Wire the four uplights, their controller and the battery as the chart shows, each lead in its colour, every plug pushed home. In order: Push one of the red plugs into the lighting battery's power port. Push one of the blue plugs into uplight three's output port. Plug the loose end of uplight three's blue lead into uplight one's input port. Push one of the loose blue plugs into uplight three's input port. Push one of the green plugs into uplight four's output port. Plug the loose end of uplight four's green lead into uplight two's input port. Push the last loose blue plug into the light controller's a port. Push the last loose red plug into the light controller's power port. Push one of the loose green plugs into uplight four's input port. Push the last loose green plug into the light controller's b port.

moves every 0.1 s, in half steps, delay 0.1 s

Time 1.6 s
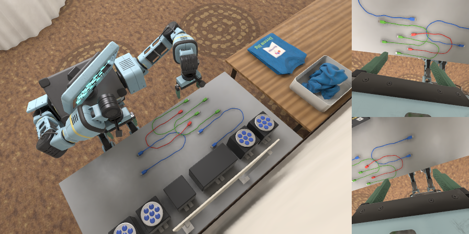C562 R431718355500600500415500447110e366699332 L506729413500600500415500447110e490697484

hold
B500501500
B500505501
B500511503
B500516504
B499520505
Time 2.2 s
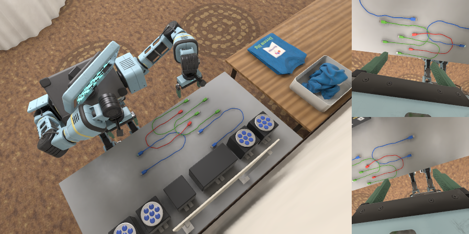C562 R433718356501600500415500447110e368699333 L508728414501600501415501447110e492697486

B499524506
B499528508
B500531508
B500534509
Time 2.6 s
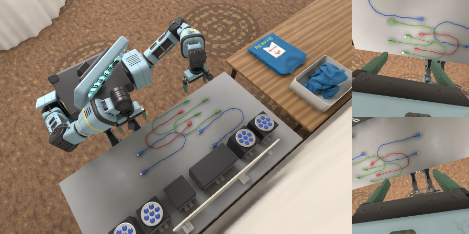C562 R443718363500600500416500445110e378699339 L517728423500600500416501445110e499697494

B499535509
B499535509
B499536509
B499535509
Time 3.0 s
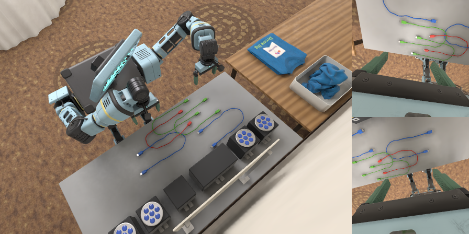C562 R458718374500600500418500443110e394699348 L531729436500600500418500443110e511697507

B499534509
B499532508
B499529507
B500526507
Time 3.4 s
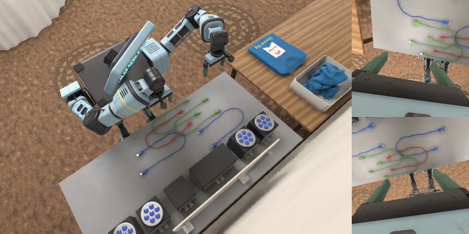C562 R473718385500600500419500441110e409699357 L544729449500600500419500441110e522697519

B500521506
B500517505
B500513503
B500508502
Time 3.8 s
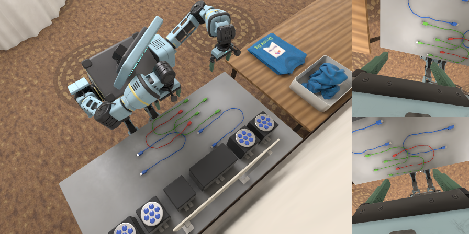C562 R482719392500600500420500439110e419699363 L552729458500600500421500439110e528697527

hold
hold
hold
hold
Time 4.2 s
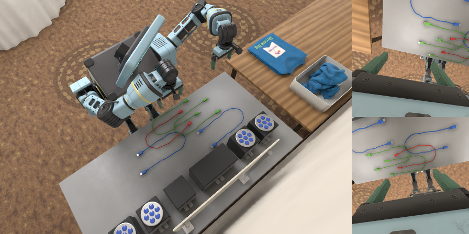C562 R484718394500600500421500439110e421699365 L553729459500600500421500439110e530697529

R502500504503500500500
R503502508504502498500
R505502510508504497500
R505502515512506495500e492500493
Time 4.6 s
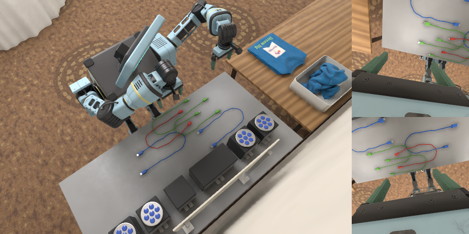C562 R484719395501600502420502440110e421699364 L553729459500600500421500439110e530697529

R507502519517506493500e489498491
R507500525519508493500e491502489
R509500529524510494500e492504488
R509498532527512494500e491504486
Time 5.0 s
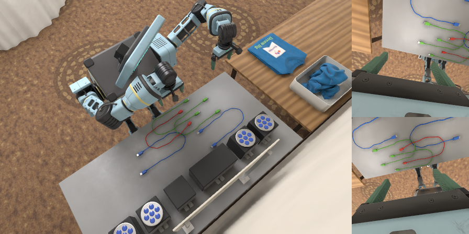C562 R485719399506599513418512444110e420699363 L553728459500600500421500439110e530697529

R509494538532516494500e488506484
R510488540537518495500e486508482
R510482543540520497500e486510482
R509478545544522499500e485508481
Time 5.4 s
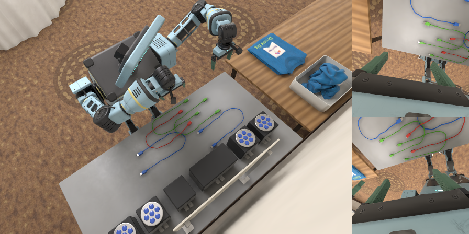C562 R488718407512593535413527459110e417700359 L553729459500600500421500439110e530697529

R509472545548524500500e482508479
R510462543551526502500e480510477
R511452539554528505500e482510479
R511444533559530509500e476512476
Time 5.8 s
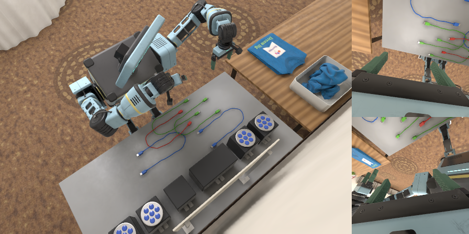C562 R490711417521575562408536487110e413702355 L553728459500600500421500439110e530697529

R513438525563532516500e477512477
R515432516566532518500e477514477
R519430503568534523500e476516476
R521426489573534527500e473514476
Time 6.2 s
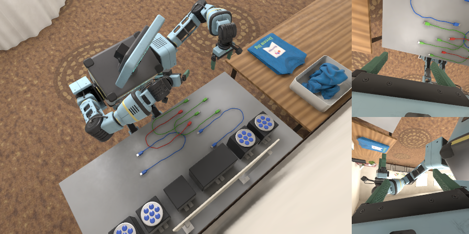C562 R493697423533543584406523525110e408704350 L553729459500600500421500439110e530697529

R522426474574534531500e470514476
R529430458574534533500e472516478
R532436443577534536500e472518478
R531450429579534537500e470522476
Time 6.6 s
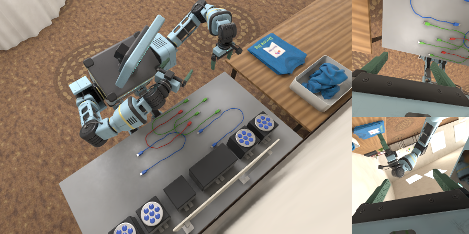C562 R498681417551504586416479550110e402707345 L553728459500600500421500439110e530697529

R533462414582532540500e470518479
R535478400582532543500
R534496392582532543500
R530516388582532543500
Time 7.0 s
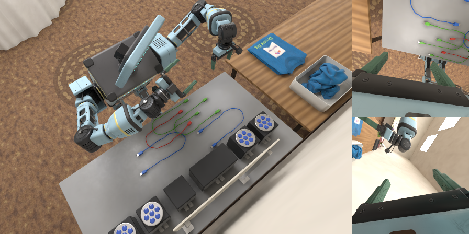C562 R505673399574476563444426538110e395711341 L553728459500600500421500439110e530697529

R524536385581532544500
R515554383581534544500
R507572389578534545500
R499588392578534545500
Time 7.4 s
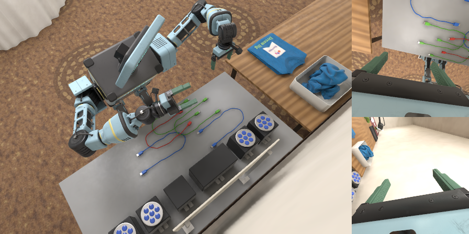C562 R510680373594476526478403491110e388715337 L553729459500600500421500439110e530697529

R487600403574534543500e470516489
R476610415569536542500
R466616427565536541500
R455620439562536541500
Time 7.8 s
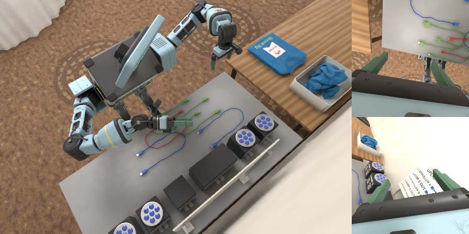C562 R508702352600504494500420440110e381719335 L553729459500600500421500439110e530697529

R444620451558536543500
R438614464554534542500e471504496
R432610475551534539500
R428602482544534538500
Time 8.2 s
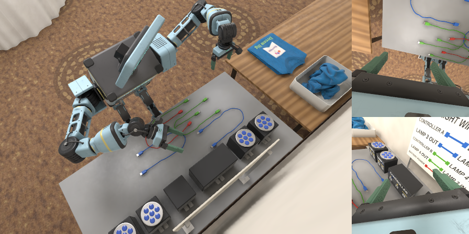C562 R496728340589541478499455411110e374722333 L553728459500600500421500439110e530697529

R426594491541532538500
R426580499535528536500
R428572503530526532500
R430562507526524531500
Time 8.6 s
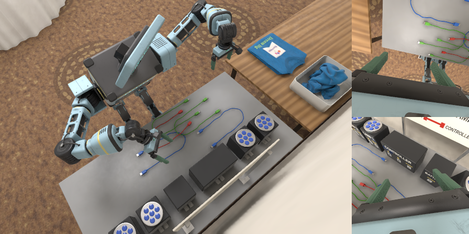C562 R480749338567571477485483403110e369724332 L553729459500600500421500439110e530697529

R434554508523522531500
R441544509520518526500
R447536512516516522500
R454528510513514519500
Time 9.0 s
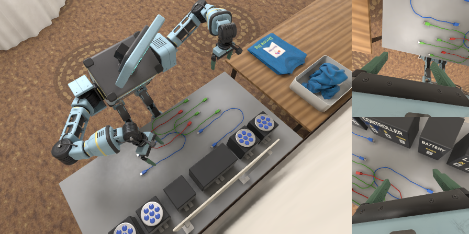C562 R465761340546587482470496405110e365726332 L553729459500600500421500439110e530697529

R464520508511510518500
R472516507508508512500
R482510505506506508500
R489506504503502505500
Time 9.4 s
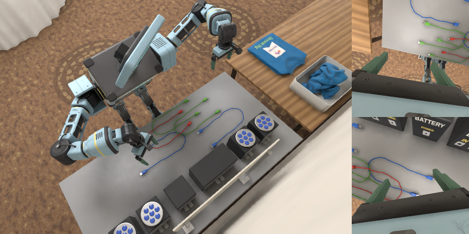C562 R456766342534593486462500407110e363726332 L553729459500600500421500439110e530697529

R497502500
hold
hold
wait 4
R502500501
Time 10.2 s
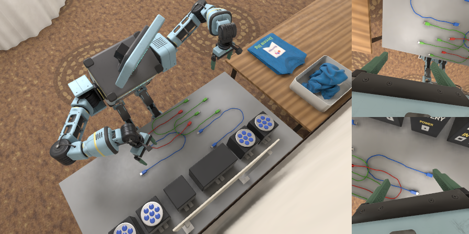C562 R455767342532594487461500408110e363726332 L553729459500600500421500439110e530697529

hold
hold
R503500503500498500460
R515502516500484500460
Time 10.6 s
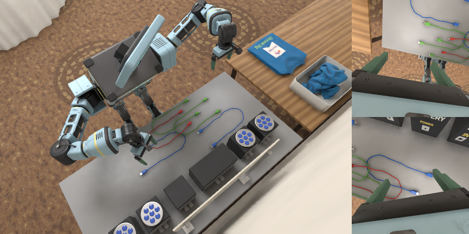C562 R455767343532594487462500408109e363726332 L553729459500600500421500439110e530697529

R529504534500468500460
R547506552500460500460
R559508566500458500463
R566510574500460500500
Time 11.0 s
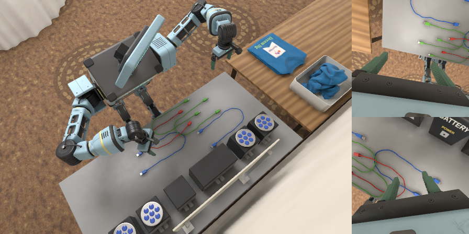C562 R463768351534594495485500401051e370727332 L553728459500600500421501439110e530697529

R566510577501460498500e577502509
R567512578501460498500e580502515
R567514578500460500500e582504519
R567516575500460500500
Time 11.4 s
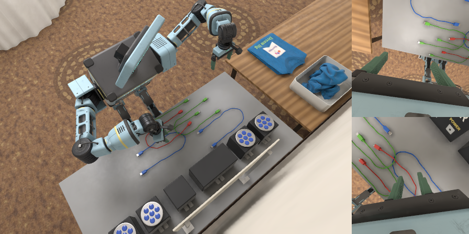C562 R478771368534594506516500401036e387728334 L553729459500600501421501439110e530697529

R567518575500460500500
R566522577501460498500
R564526575501460498500
R564530572501460498500e578516545
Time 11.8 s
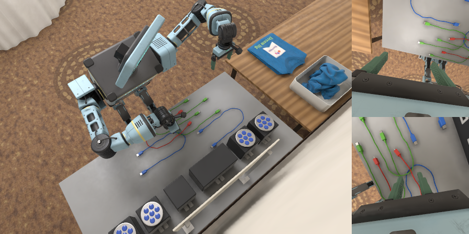C562 R493775385530594516546501411036e406732340 L553729459500600501421501439110e530697529

R563536571500460500500
R555544562498462499500
R543550551500464497500
R528548532501472498500
